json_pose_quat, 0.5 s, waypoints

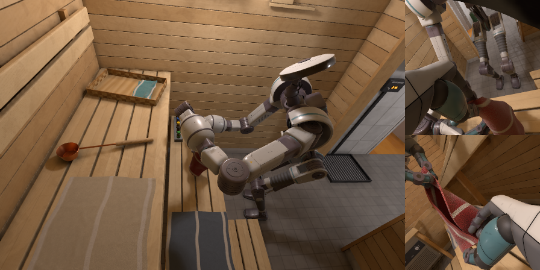R 580 60 180, -73 62 -29, 65 76 -1, 36, tips 21 30 153, 30 86 155, 6 87 154. L 603 121 349, 0 0 -100, 86 52 0, 0, tips 21 -47 154, 30 -66 156, 6 -64 153. Base. Camera 593 1005 1230, 1 -72 -69, -99 -11 11
{"right": {"position": [0.580, 0.060, 0.180], "rotation": [0.560, -0.280, -0.753, -0.204], "gripper": 0.036, "thumb": [0.021, 0.030, 0.153], "index": [0.030, 0.086, 0.155], "middle": [0.006, 0.087, 0.154]}, "left": {"position": [0.603, 0.121, 0.349], "rotation": [0.000, 0.491, 0.871, -0.002], "gripper": 0.000, "thumb": [0.021, -0.047, 0.154], "index": [0.030, -0.066, 0.156], "middle": [0.006, -0.064, 0.153]}, "base": [0.000, 0.000, 0.000]}

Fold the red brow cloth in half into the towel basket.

{"right": {"position": [0.572, 0.067, 0.177]}, "left": {"thumb": [0.022, -0.060, 0.150], "index": [0.029, -0.054, 0.152], "middle": [0.006, -0.063, 0.153]}}
